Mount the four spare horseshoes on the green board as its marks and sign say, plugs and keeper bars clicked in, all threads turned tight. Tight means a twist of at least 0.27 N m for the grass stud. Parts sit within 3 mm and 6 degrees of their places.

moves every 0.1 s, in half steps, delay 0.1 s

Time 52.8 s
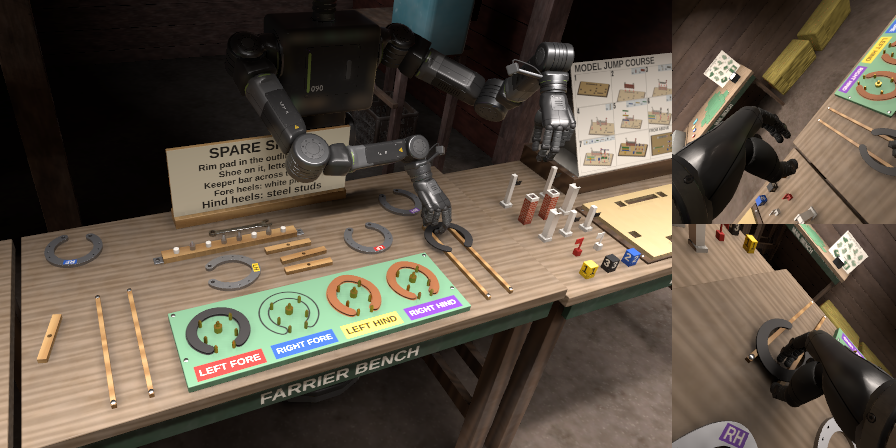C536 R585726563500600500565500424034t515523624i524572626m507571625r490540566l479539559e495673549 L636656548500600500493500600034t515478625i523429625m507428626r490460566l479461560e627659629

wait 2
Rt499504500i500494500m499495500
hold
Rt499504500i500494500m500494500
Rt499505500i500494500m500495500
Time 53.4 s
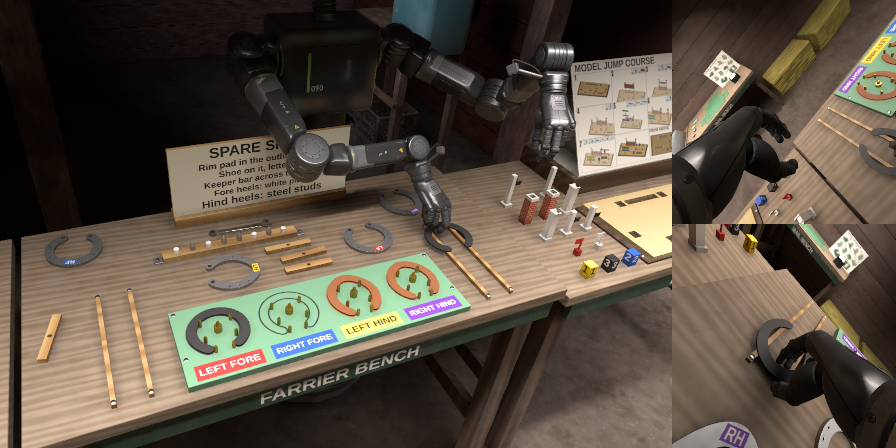C536 R585726563500600500565500424027t516525624i524566626m506567626r490540566l479539559e495673549 L636656548500600500493500600034t515478625i523429625m507428626r490460566l479461560e627659629

Rt499504500i500494500m500494500
Rt499504500i500493500m500494500
Rt499502499i499498499m500499499
Rt499509498i499496498m500497498r500500499l500500499
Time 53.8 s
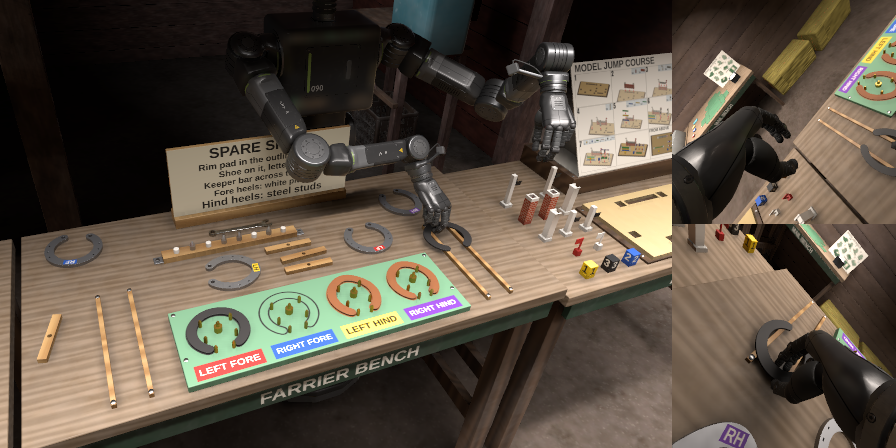C536 R585726563500600500565500424019t517527625i524561626m506562626r490540566l479539559e495673549 L636656548500600500493500600034t515478625i523429625m507428626r490460566l479461560e627659629

Rt500517495i498493497m500494497r500500497l500500497
Rt500521493i498490496m499491496
Rt500514496i499493498m499494498r500500497l501501497
Rt499513496r500500497
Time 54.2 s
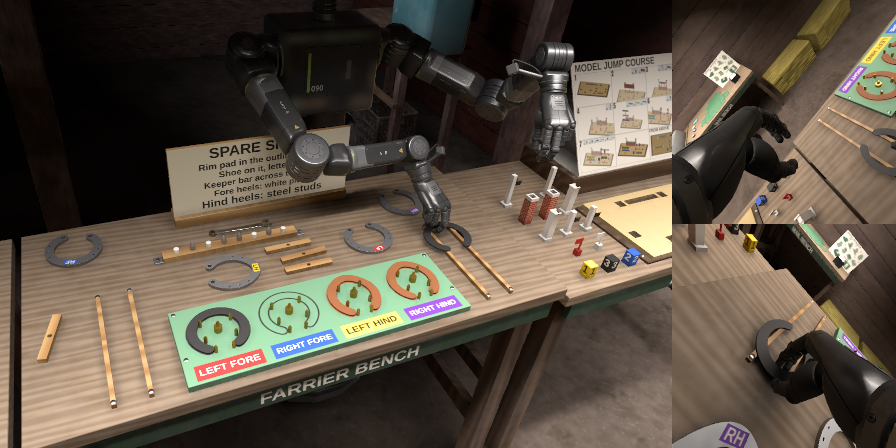C536 R585727563500600500565500424017t517529624i523561625m506562625r490540563l479539556e495673549 L636656548500600500493500600034t515478625i523429625m507428626r490460566l479461560e627659629

R496492501l501501498
R496482501m500494497r500500497l500500498
R496464499
R496448499r500501497l500500498
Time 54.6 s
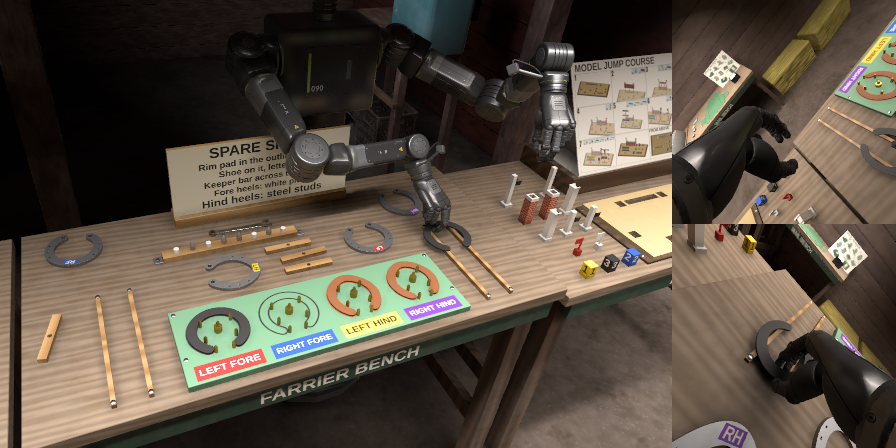C536 R585725562500600500565500424018t516529624i524561626m506562625r490540560l479540554e495672549 L636656548500600500493500600034t515478625i523429625m507428626r490460566l479461560e627659629

R486436491
R467432476e477470466
R438440455t501513497r500501498l500501499e448470449
R413452433t501514496m500493497e417476440
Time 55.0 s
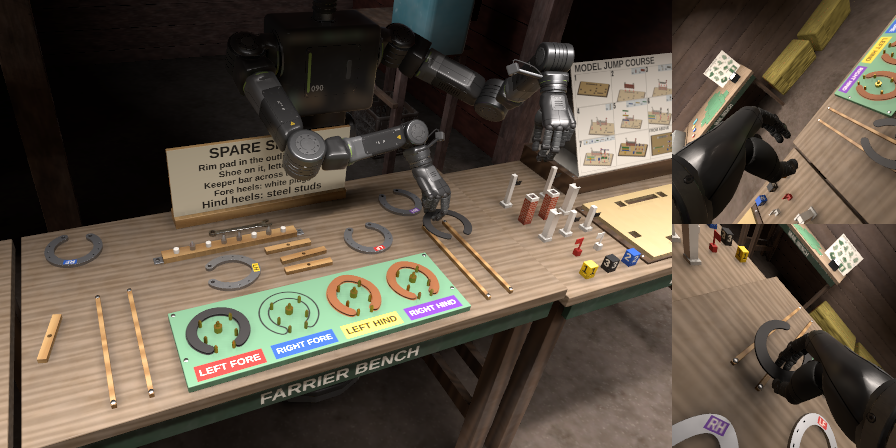C536 R581713559501600500565499424018t515529624i524561626m506563625r490541558l479540552e493668545 L636656548500600500493500600034t515478625i523429625m507428626r490460566l479461560e627659629

R394470418t502516495i499491497m500492497e393484439
R386484414t502518495i498491497m500491497r499501499l500501499e381488448
R386494414t502519494i498490496m499490496e376488459
R390498417t501513497i499493498m499493498e376486469
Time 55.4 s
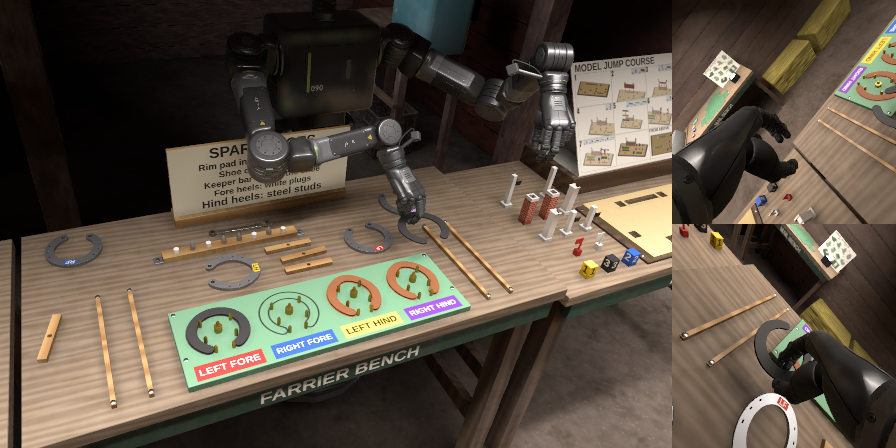C536 R560708543501600500565499424017t515529624i524561625m507562625r490542556l478542551e472664533 L636656548500600500493500600034t515478625i523429625m507428626r490460566l479461560e627659629

R388498415m499493497r500501500e373482479
R390498415e373480489
R389498413t502513496e375476500
R386500414e377474509
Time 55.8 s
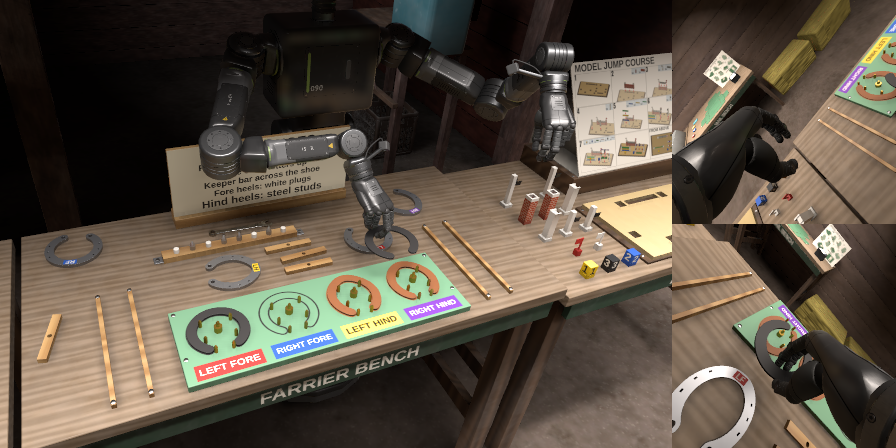C536 R538708526501600500565500424018t515529624i524561626m506562625r490543556l478542551e447661528 L636656548500600500493500600034t515478625i523429625m507428626r490460566l479461560e627659629

R386500414e383470516
R388498415e392466522
R388498415
R388498415t501516495i498492497
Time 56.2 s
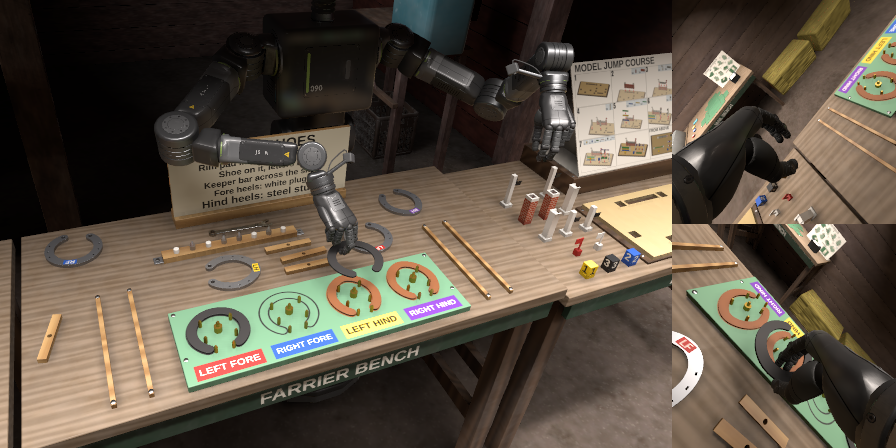C536 R516708508501600500565500424018t516529624i524561626m506562625r490543556l478542551e423655531 L636656548500600500493500600034t515478625i523429625m507428626r490460566l479461560e627659629

R388502415t501518495i498491497m500492497
R389506413t502519494i498490496m500491496
R397514421
R413524433
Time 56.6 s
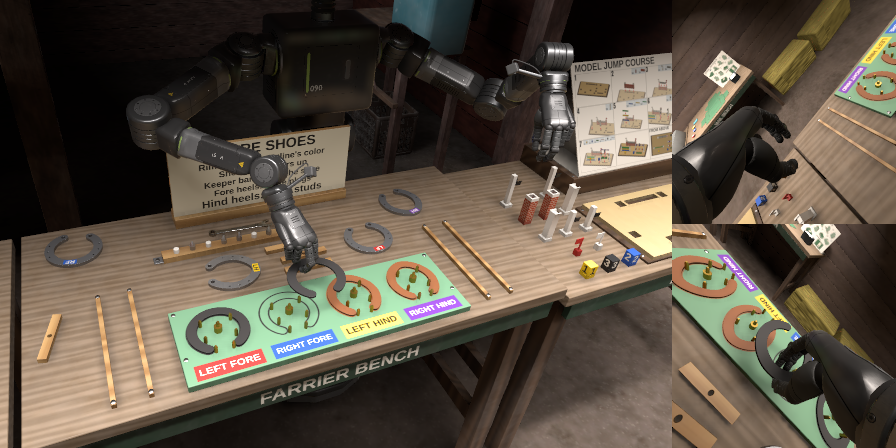C536 R494709491501600500565500424017t516529624i523560625m506562625r490543556l478542551e406650538 L636656548500600500493500600034t515478625i523429625m507428626r490460566l479461560e627659629

R434532450
R460536470
R478530487e500502500
Rt501513496i499494498m499494497
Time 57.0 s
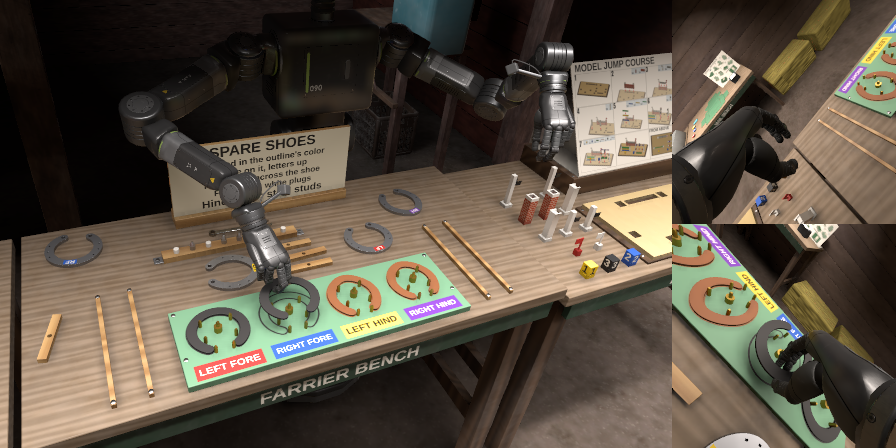C536 R482716481501600500565500424017t516529624i523561625m507562625r490543556l478542551e401649541 L636656548500600500493500600034t515478625i523429625m507428626r490460566l479461560e627659629

hold
Rm499494498
Rm500494498
hold
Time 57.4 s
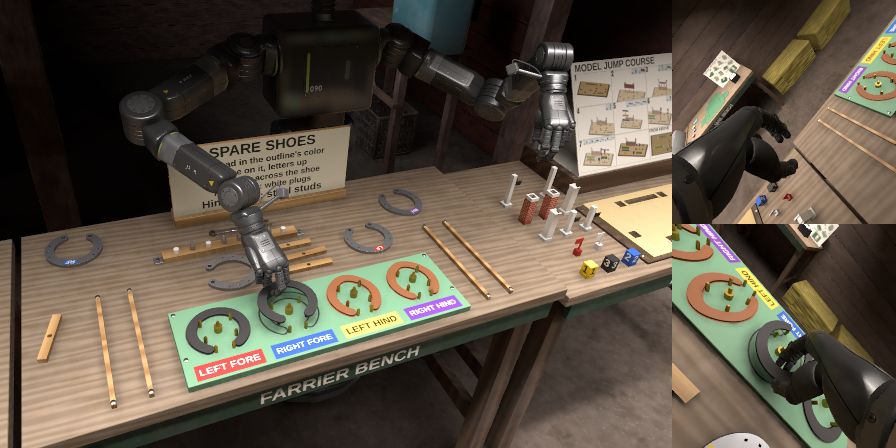C536 R481717481501600500565500424018t516529624i523561625m506562625r490543556l478542551e401649541 L636656548500600500493500600034t515478625i523429625m507428626r490460566l479461560e627659629

hold
R502498502
R503498503
hold
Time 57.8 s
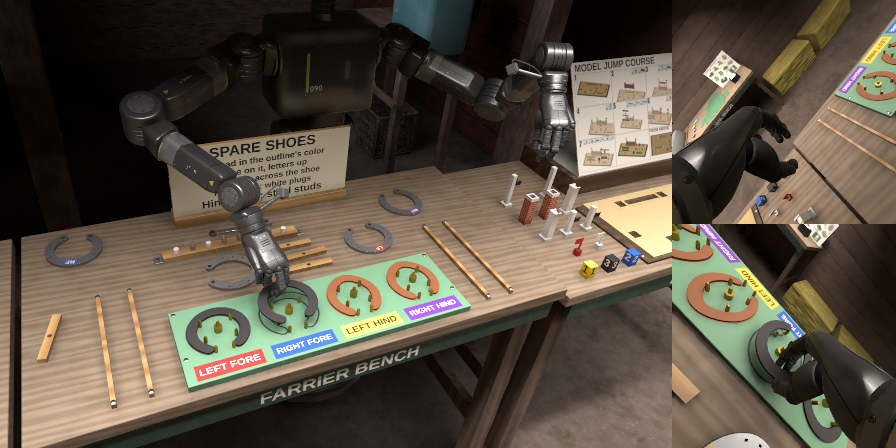C536 R482717481501600500565500424018t516529624i523561625m506562625r490543556l478542551e401649541 L636656548500600500493500600034t515478625i523429625m507428626r490460566l479461560e627659629

R500498502
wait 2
R500506502496502499500
R500514502493502496500
R502524502493500496500
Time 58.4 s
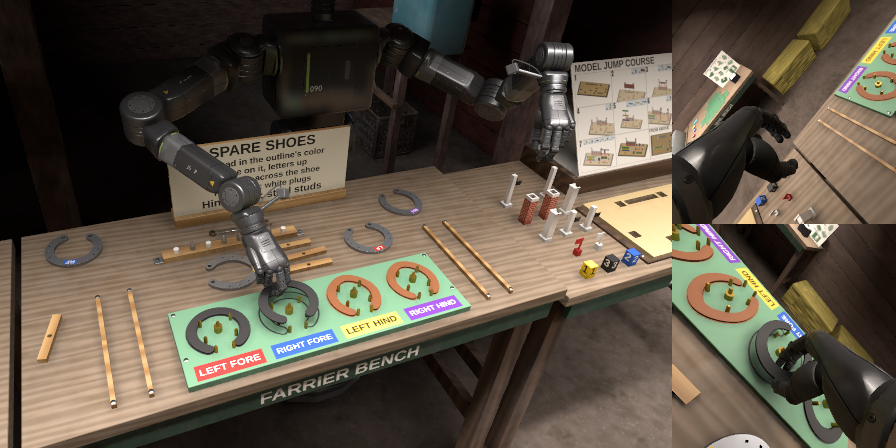C536 R482717481501600499565499424018t516529624i523561625m506562625r490543556l478542551e402649541 L636656548500600500493500600034t515478625i523429625m507428626r490460566l479461560e627659629

R500526502
R500524502
R500516502
R500508502
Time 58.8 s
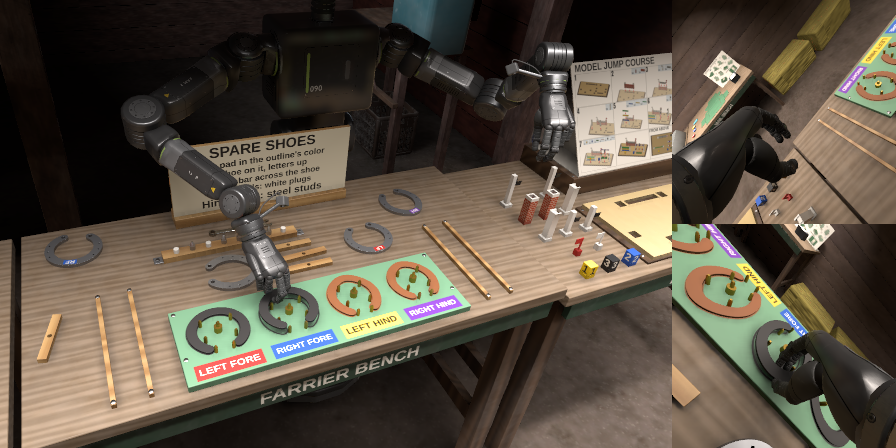C536 R482723481502600496565496424018t516529624i523561625m506562625r490543556l478542551e402652542 L636656548500600500493500600034t515478625i523429625m507428626r490460566l479461560e627659629

hold
Rt500514496i500493498m499493497
Rt500513497
hold
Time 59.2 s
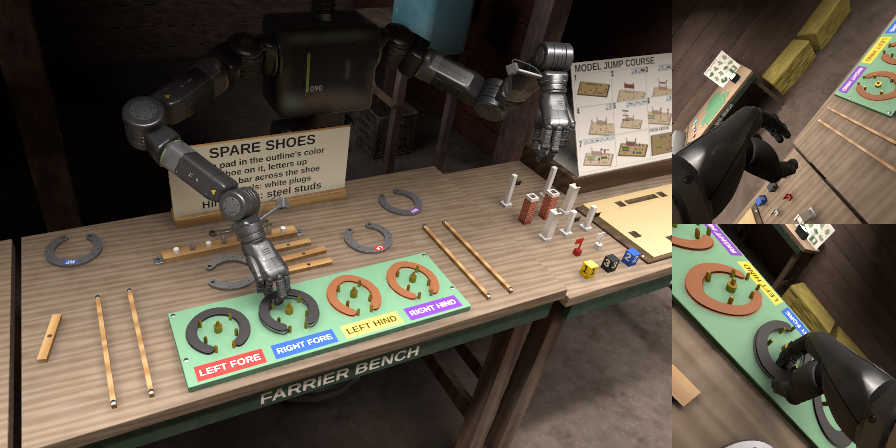C536 R482724481502600496565496424018t516529624i524561625m506562625r490543556l478542551e402652542 L636656548500600500493500600034t515478625i523429625m507428626r490460566l479461560e627659629

Rt500506499i499497499m500497499
Rt500500499i499500500m501500500
Rt500499500i499501500m500501500
Rt500498500i500501500m500501500
